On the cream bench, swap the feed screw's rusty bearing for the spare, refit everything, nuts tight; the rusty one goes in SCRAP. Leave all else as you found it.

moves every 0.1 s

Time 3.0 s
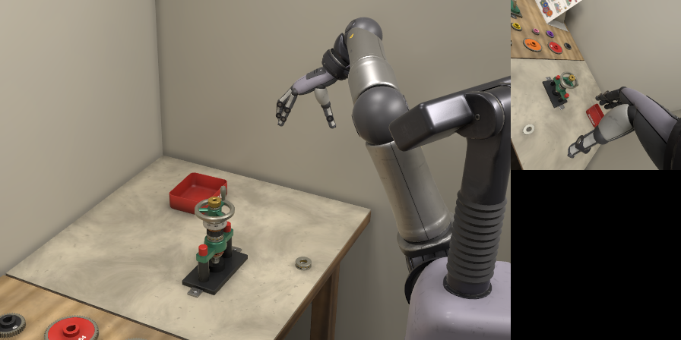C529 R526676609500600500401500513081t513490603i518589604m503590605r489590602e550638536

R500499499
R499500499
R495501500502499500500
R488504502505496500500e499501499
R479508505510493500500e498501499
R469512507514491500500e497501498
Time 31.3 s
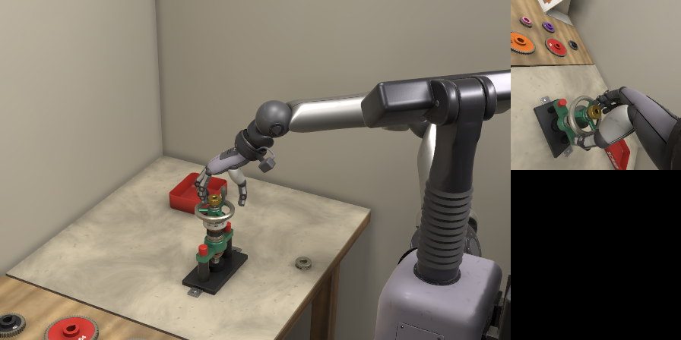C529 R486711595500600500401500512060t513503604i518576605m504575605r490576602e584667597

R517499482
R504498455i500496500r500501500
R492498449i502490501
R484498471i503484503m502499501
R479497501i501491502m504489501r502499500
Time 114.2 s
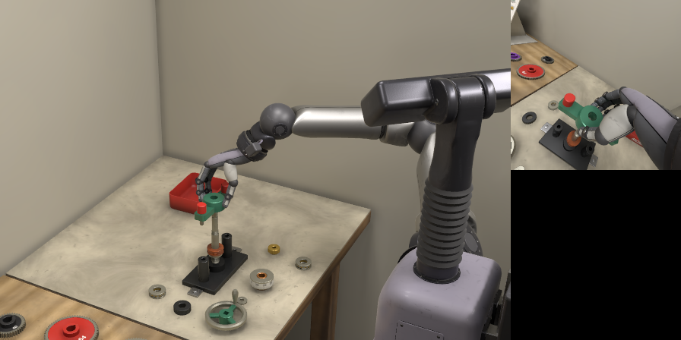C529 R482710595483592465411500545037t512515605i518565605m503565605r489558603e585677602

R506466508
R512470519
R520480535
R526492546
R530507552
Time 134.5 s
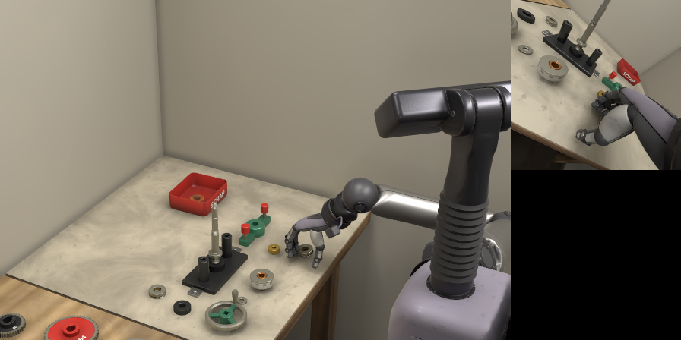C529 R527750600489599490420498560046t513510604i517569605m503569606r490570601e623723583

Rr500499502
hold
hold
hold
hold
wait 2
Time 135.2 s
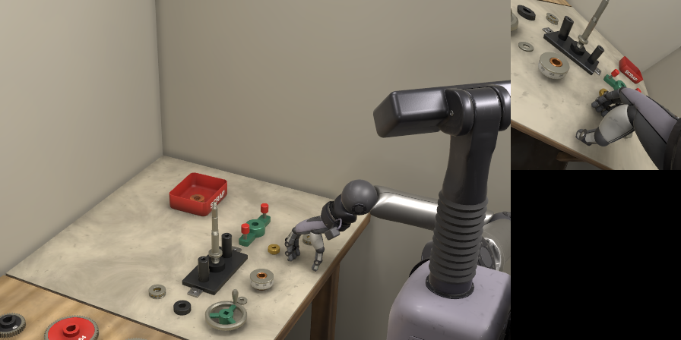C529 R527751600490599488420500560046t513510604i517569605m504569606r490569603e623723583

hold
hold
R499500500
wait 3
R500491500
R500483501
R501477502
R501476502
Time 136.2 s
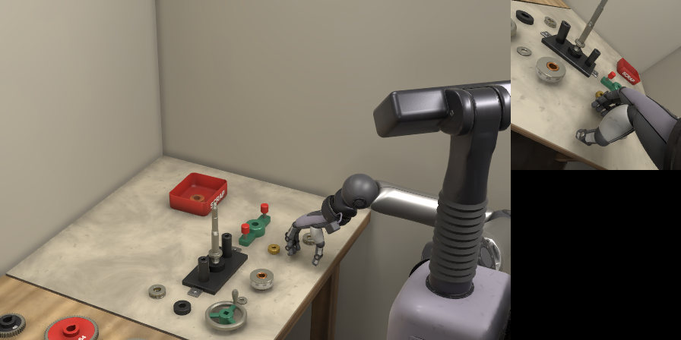C529 R527747601490599488420500560046t513510604i517569605m504569606r490569603e623722584

R502478502
R502481501
R501487501
R500493500
hold
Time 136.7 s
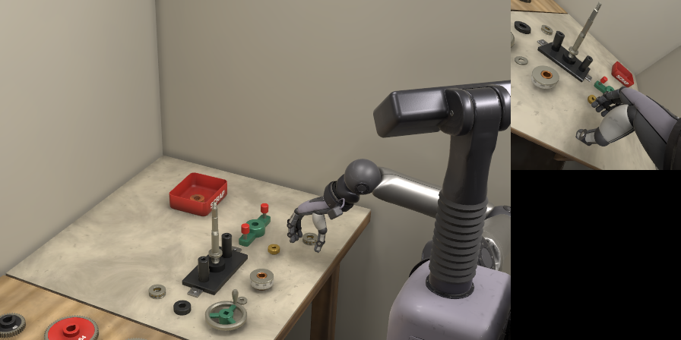C529 R528741602490599488420500560046t513510604i517569605m504569606r490569603e622721585

hold
hold
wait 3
R501492508500504500500
R504486518500509500500
R507485531500514500500e496498503
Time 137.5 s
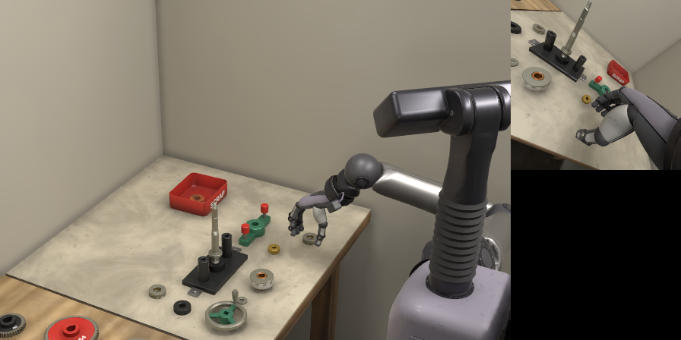C529 R529738605490599488424500565046t513510604i517569605m504569606r490569603e622720585

R509489540500518500500
R510495543500518500500
R509500540500517500500
R508506532500514500500
R506510524500512500500
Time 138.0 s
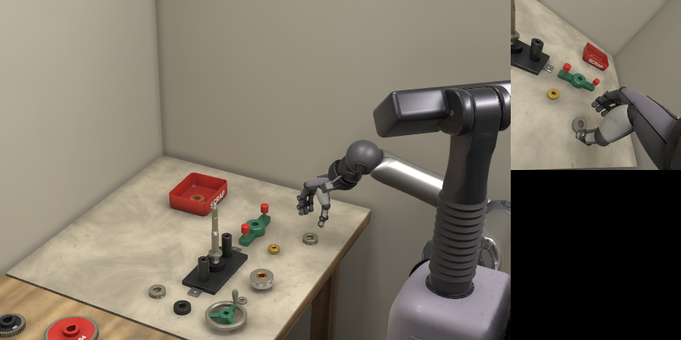C529 R533737622487599490441500581046t513510604i517569605m504569606r490569603e621719587

R503509514
R501505507
R500501502501501499500
hold
hold
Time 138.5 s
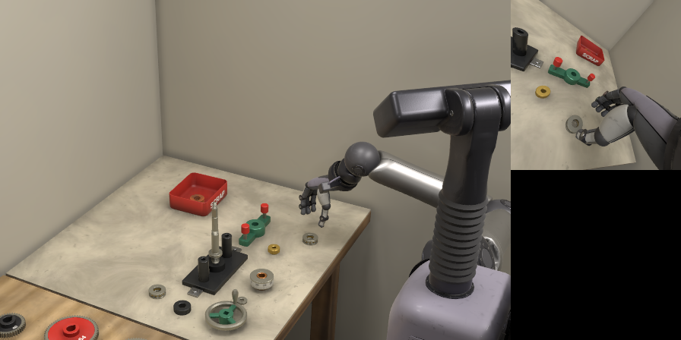C529 R533739625487599492445500584046t513510604i517569605m504569606r490569603e621718587

hold
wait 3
R498510498
R497519497
R496526497
R496526497
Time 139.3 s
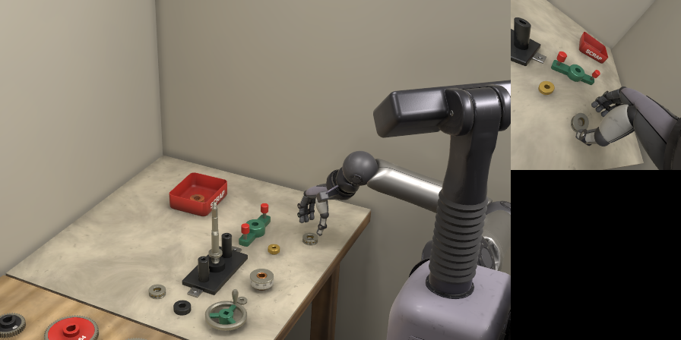C529 R532745624487599492445500584046t513510604i517569605m504569606r490569603e621719586

R497523497
R497519497
R498512498
Re501506498
hold
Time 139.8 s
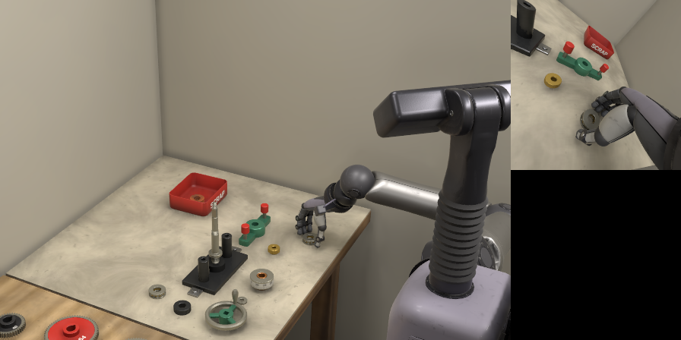C529 R532752623487599492445500584046t513510604i517569605m504569606r490569603e622720586

hold
hold
hold
Rt500508500i500492500m500491500r500492499
Rt500512500i500488500m500487500r500488499
Rt499512500i500488500m500487500r500488500
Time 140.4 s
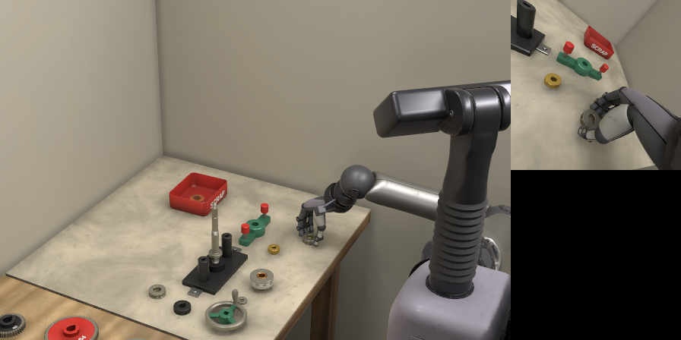C529 R532752623487599492445500584030t513517605i517560606m504561606r490560602e622721585

Rt500502499i500498499m500498499r500494500
Rt500508498i500497499m500499498
Rt501516496i500494498m500497498
Rt501519495i500491498m500495498
Rt501518495i500489497m500492498r500499500
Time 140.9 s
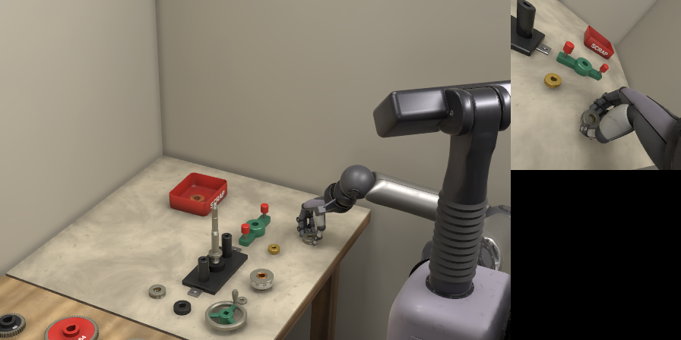C529 R532752623487599492445500584027t513520604i518560605m503561605r490557602e622721585

Ri500488497m500491498r500497500
hold
hold
hold
R500494499
R499486499
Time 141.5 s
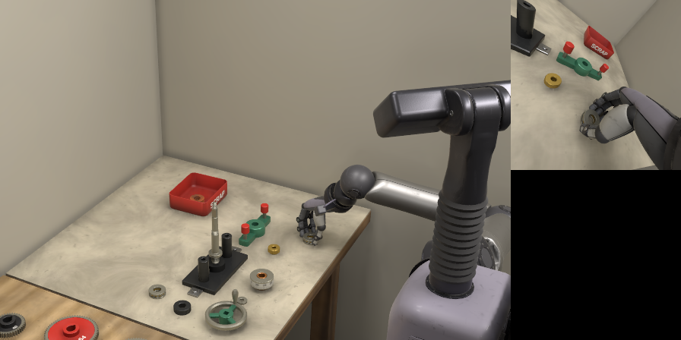C529 R532751623487599492445500584027t513520604i518558605m503560606r490554602e622721585

R499477499500499500500
R498470498500498500500
R495462496500496500500
R491453492500493500500
R484447487500490500500
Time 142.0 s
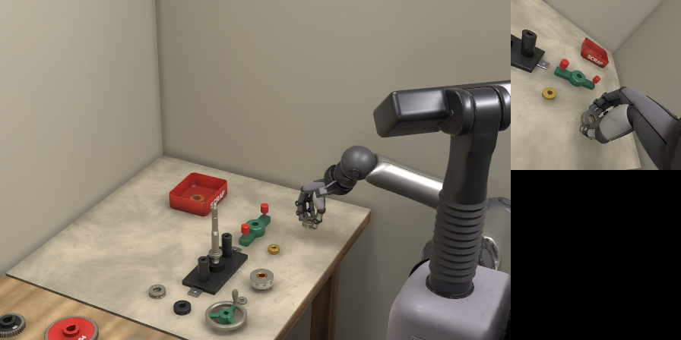C529 R530739622488599491442500581027t513520604i518558605m503560606r490554602e620716588

R476444481500488500500
R468446475500487500500
R463451470500487500500t502518495
R459456467500488500500
R456460465500488500500
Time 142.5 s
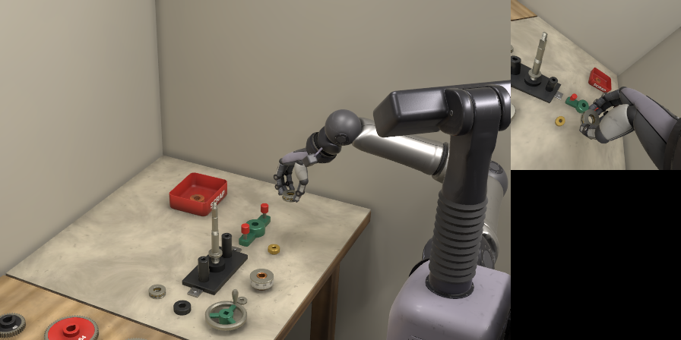C529 R518717613489599489428500570027t513520604i518558605m503560606r490554602e611697593

R454464463500488500500e465450502
R452468461500488501500
R451473461499488501500
R452477462500488501500
R456482465500489500500
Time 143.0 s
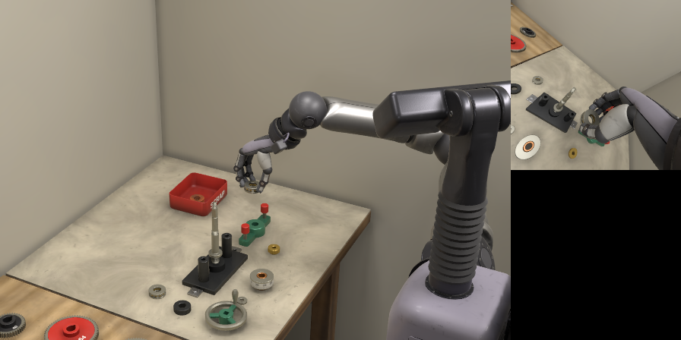C529 R498704597492599487417500556027t514520604i518558605m503560606r490554602e595677593

R460486468500490500500
R466492473500492500500
R472497477500493501500
R480500483500495501500
hold
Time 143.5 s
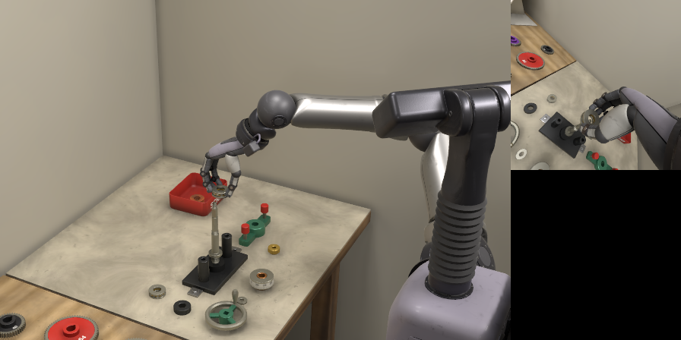C529 R484701587493599486411500546027t514520604i518558605m503560606r490554602e582669590

hold
hold
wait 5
R501499498
hold
hold
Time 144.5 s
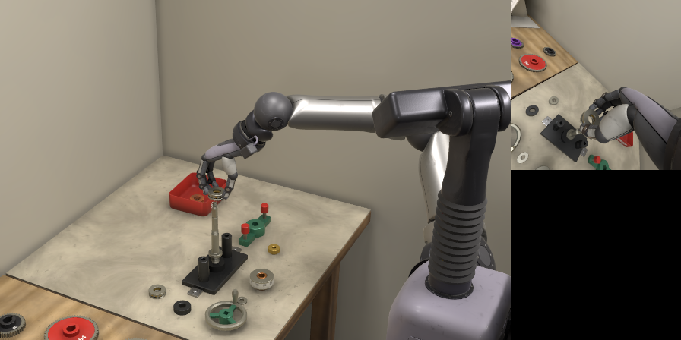C529 R483701586493599486411500545027t514520604i518558605m503560606r490554602e582669589

R500499499
hold
B501499500
B505493500
B512484501
B516480501
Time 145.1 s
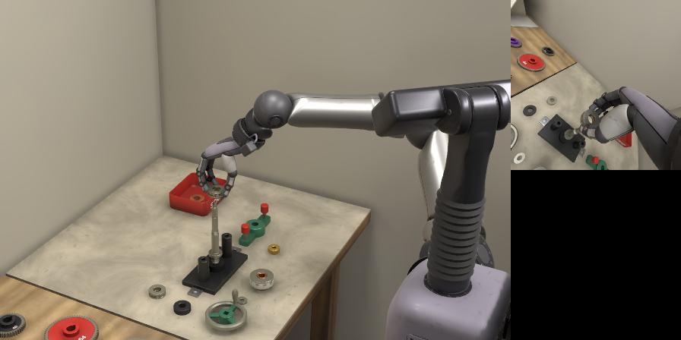C529 R483701588493599487411500545027t514520604i518558605m503560606r490554602e581669593

Rt500518495i498489497m501492497 B513484501
hold
hold
hold
hold
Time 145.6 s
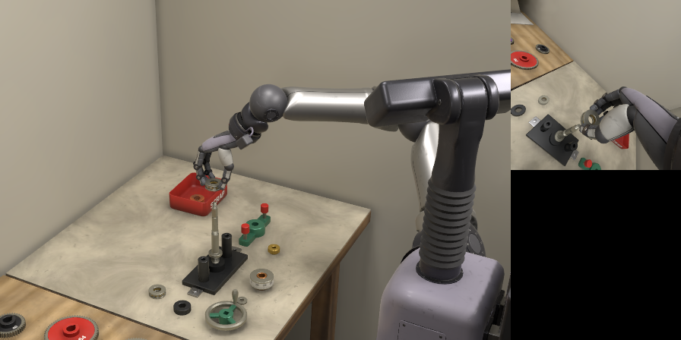C529 R481701593493599486411500545027t513520604i517559605m503560605r490554602e579669598

hold
hold
hold
hold
hold
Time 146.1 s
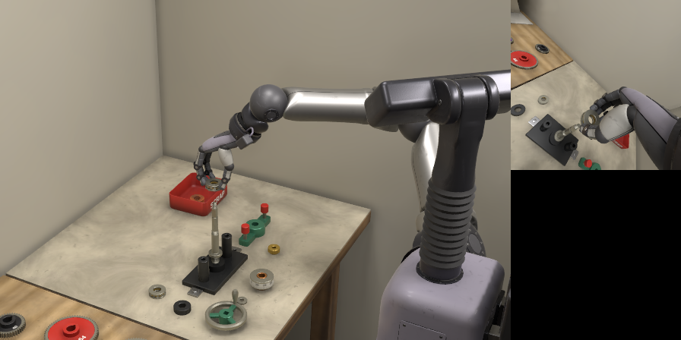C529 R481701594493599486411500545027t513520604i517559605m503560605r490554602e580669598

hold
hold
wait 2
R500505499
R501512498
R501517498
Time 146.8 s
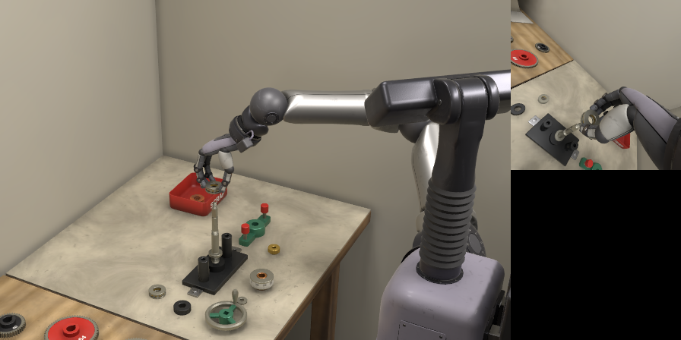C529 R481704594493599486411500545027t513520604i517559605m503560605r490554602e580669599

R501518497
R501518498
R501520498
R500525498
R500530499
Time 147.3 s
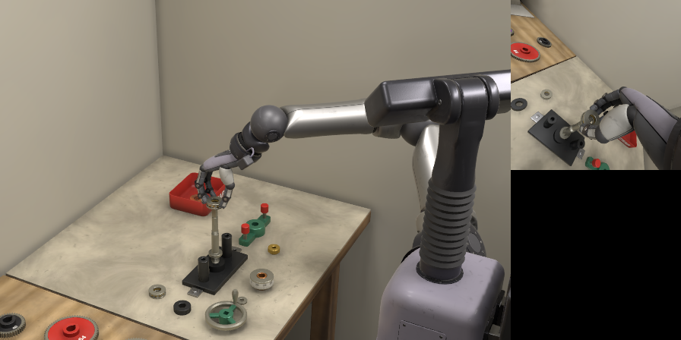C529 R481713594493599486411500545027t513520604i517559605m503560605r490554602e580671600

R500534499
R500534499
R500531499e499512505
R500525499499500501500t499518495i500490498
R501520500493500503500
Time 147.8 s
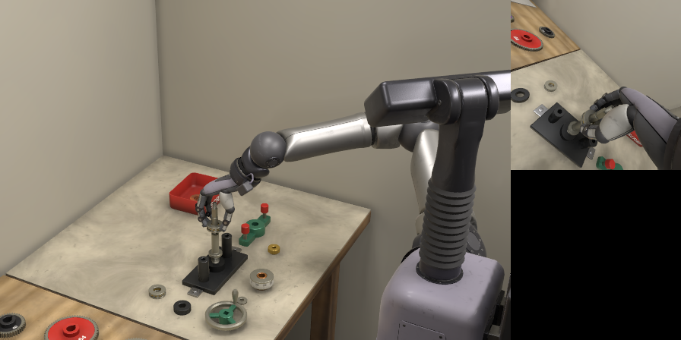C529 R481726594492599485411500545027t512520604i517559605m503560605r490554602e580676601

R501514501486500507500
R502513502481500509500
R502513502481500510500
R502515501
R501519500
